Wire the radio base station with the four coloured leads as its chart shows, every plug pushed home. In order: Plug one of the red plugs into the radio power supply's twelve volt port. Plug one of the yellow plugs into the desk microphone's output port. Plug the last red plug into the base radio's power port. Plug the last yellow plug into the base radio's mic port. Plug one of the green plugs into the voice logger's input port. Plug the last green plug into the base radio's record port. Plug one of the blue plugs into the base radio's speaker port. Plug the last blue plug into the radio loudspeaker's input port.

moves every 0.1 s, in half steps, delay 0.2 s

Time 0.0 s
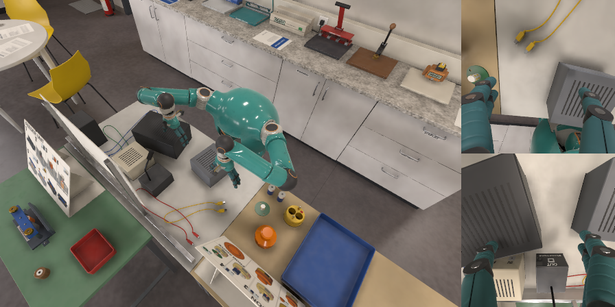C554 R434725442500600500581500441126t500425646i512574647m488574647e391700492 L500726385500600499419500558126t500575645i512426647m488426647e563702368

hold
B500501503
B500503512
B499506524
B498509537
B498512548
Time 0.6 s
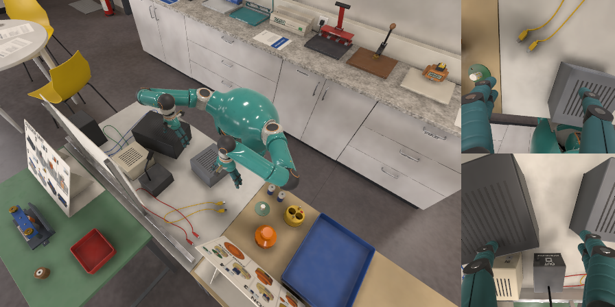C554 R437725438500600500583500444126t500425646i512574647m488574647e393700487 L505726384500600499417500555126t500575645i512426647m488426647e569702368

B498515557
B497517565
B497518571
B497518575
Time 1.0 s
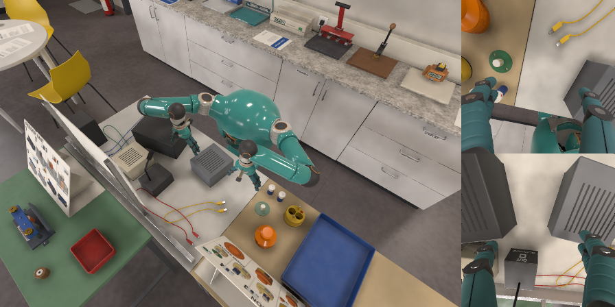C554 R454725421500600500591500458126t500425646i512574647m488574647e402700462 L530726379500600499409500541126t500575645i512426647m488426647e596702374

B496519577
B496519578
B497519576
B497518572
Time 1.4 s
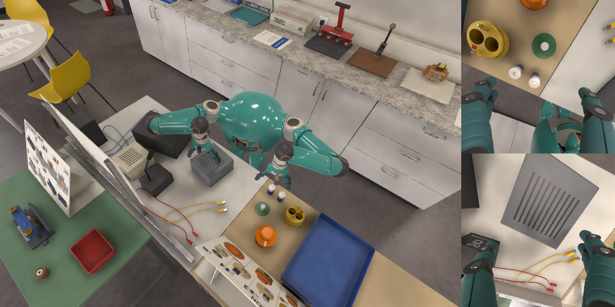C554 R482725404500600500598500480126t500425646i512574647m488574647e422700431 L565726379500600499402500519126t500575645i512426647m488426647e630702390

B497517566
B497515559
B498512550
B499509539
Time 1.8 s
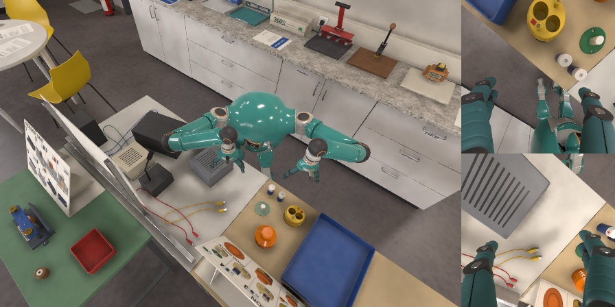C554 R509725393500600500600500500126t500425646i512574647m488574647e444700409 L596726386500600499400500499126t500575645i512426647m488426647e657702410

B499507527
B499504515
hold
hold
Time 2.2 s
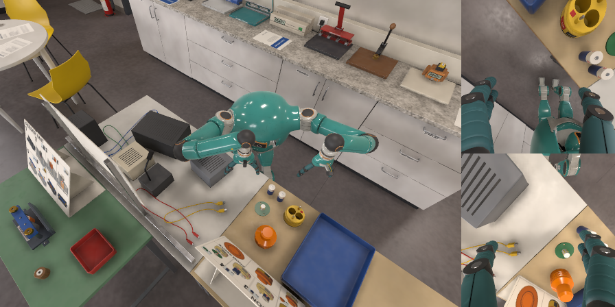C554 R521725391500600500600500509126t500425646i512574647m488574647e456700400 L608726391500600499401500490126t500575645i512426647m488426647e667702420

hold
hold
hold
hold
